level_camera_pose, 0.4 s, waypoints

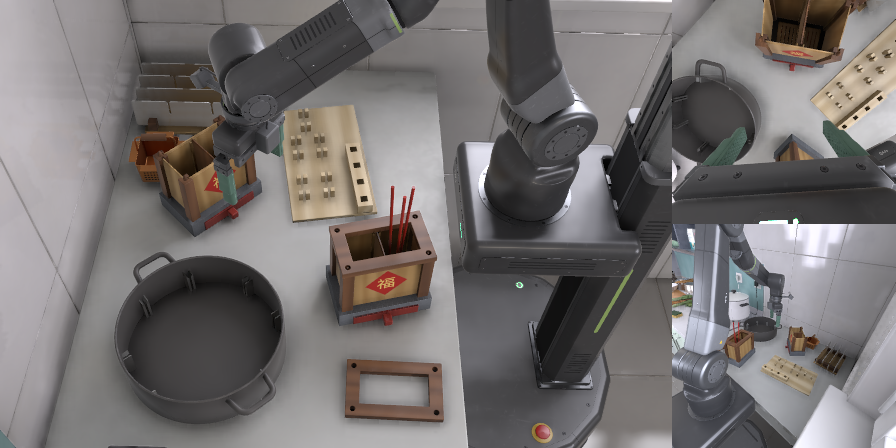R -118 880 777, 0 100 0, 54 0 84, 110. Camera 1893, 1 79 61, 100 -1 0
R470720444500600500554500584110

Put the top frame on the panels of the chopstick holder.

R494720415501600501534499594110
